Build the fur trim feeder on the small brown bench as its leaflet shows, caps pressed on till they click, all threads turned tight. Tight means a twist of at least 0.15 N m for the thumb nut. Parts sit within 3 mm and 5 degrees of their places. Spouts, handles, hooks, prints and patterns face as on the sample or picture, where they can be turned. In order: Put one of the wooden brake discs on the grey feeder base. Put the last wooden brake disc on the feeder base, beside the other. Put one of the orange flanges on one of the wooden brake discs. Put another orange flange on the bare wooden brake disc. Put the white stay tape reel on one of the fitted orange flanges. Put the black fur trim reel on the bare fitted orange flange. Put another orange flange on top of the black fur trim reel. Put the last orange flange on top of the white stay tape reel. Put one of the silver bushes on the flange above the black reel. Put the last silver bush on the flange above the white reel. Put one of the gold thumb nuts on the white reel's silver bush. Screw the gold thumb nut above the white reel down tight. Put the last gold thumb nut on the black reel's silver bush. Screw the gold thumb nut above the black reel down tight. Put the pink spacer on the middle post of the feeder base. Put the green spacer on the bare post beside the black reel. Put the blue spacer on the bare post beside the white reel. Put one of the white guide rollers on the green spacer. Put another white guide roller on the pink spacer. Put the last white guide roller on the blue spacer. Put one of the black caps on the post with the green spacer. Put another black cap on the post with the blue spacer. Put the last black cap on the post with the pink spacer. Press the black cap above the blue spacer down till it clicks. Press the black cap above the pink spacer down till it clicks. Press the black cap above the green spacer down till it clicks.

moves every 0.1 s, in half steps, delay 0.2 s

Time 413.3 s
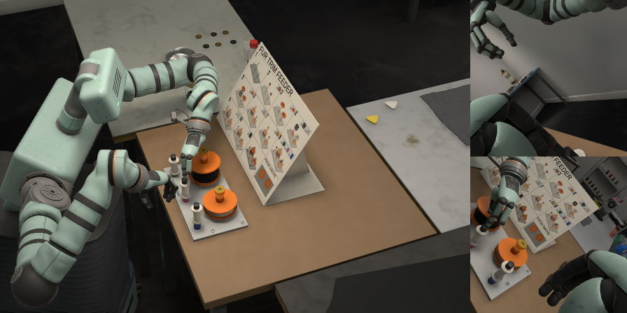C543 R455799537502600502581497558032t513517605i518561605m503561605e396794474 L467830590489594467513534593000t518463568i514457605m505463562e471818695

L498484501
L498480501i500502499
L498484501i500501500
L498490501i500499500
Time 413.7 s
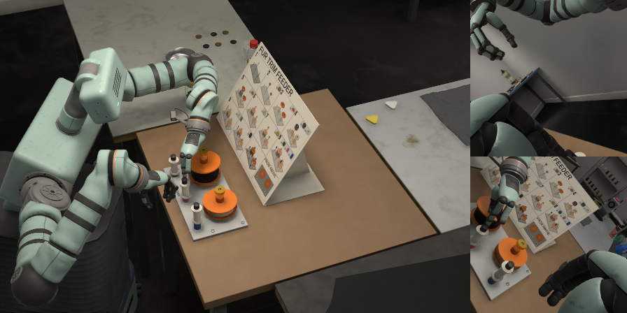C543 R455799537502600502581497558032t513517605i518561605m503561605e396794474 L467829590489594467513534593000t518463568i514460605m505463562e471817695

hold
hold
L496488509
L492482520
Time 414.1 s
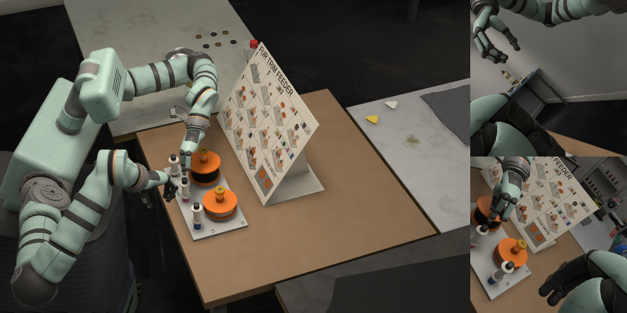C543 R455799537503600502581497558032t513517605i518561605m503561605e396794474 L467827590489594468513534593000t518463568i515461604m505463562e471816694

L484486542503502501500
L475494565
L471498578504502500500
L470500581507502501500
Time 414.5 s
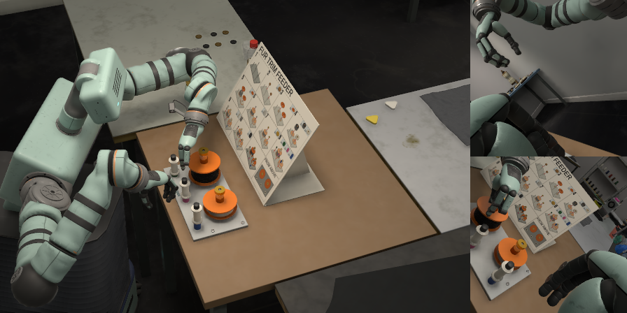C543 R455799537502600502581497558032t513517605i518561605m503561605e396794474 L465825595489594468513533593000t518463568i515460604m505463562e469815699

L473502570
L479506556503502501500
L487514532
L495520512
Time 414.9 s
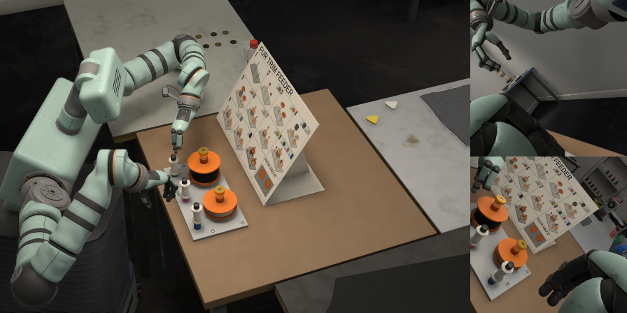C543 R455799537503600502581497558032t513517605i518561605m503561605e396794474 L460825611489595471513530594000t518463568i515460604m505463562e458812714

L499514503
hold
hold
hold
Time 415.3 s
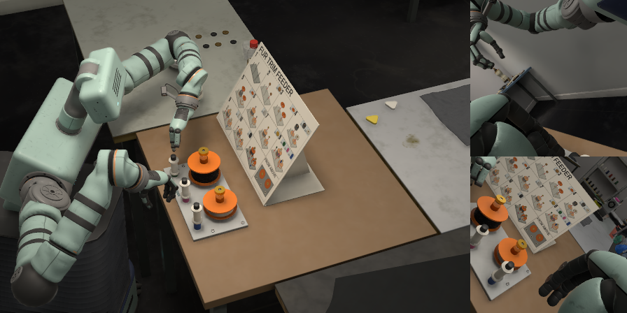C543 R456799537502600502581497558032t513517605i518561605m503561605e396794474 L458829615488595472514530594000t518463568i515460604m505463562e454813718

L496502500
L496508500
L498508501
L498508501
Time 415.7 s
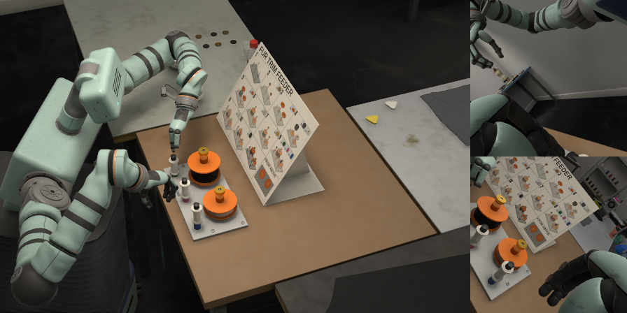C543 R455799537503600502581497558032t513517605i518561605m503561605e396794474 L458830615488595472514530594000t518463568i515460604m505463562e454813718

L498508501
L498506501
L498506501
L498510501i499497501
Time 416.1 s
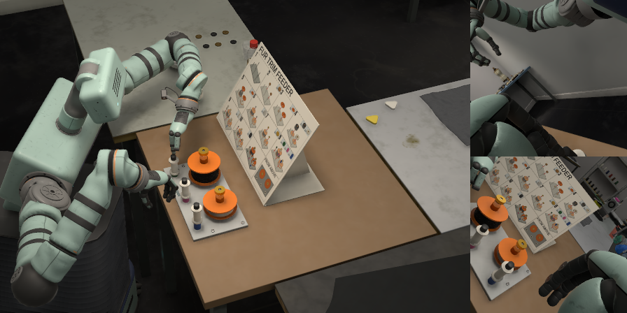C543 R455799537502600502581497558032t513517605i518561605m503561605e396794474 L458832615488595472514530594000t518463568i515460604m505463562e453814718

L498516501
L498522501
L498526501
L499528498
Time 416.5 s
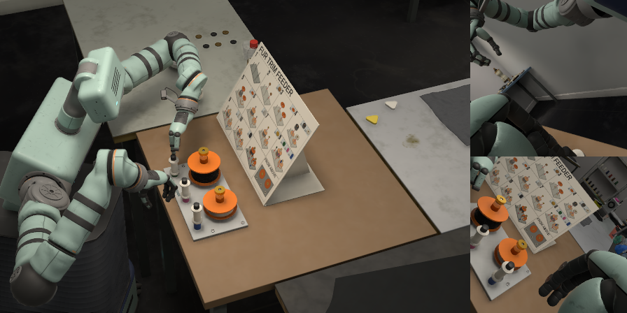C543 R455799537503600502581497558032t513517605i518561605m503561605e396794474 L458832615488595471514530594000t518463568i515460604m505463562e453814718

R500498500 L499530498
R503500501 L501500502500500500500
hold
R498494501 L499500498i500501500
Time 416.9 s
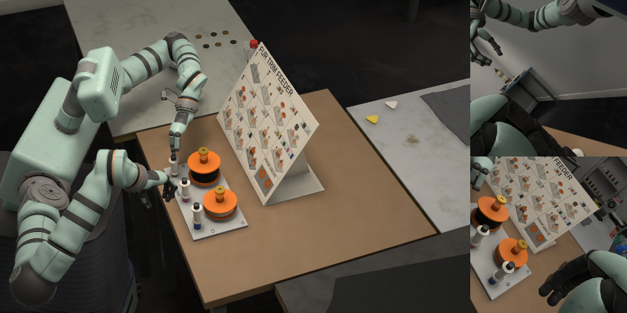C543 R455799537502600502581497558032t513517605i518561605m503561605e397795474 L458832615488595471514531594000t518463568i514459605m505463562e453815719

Li500499501
Li500501500
Li500501499
L497502499
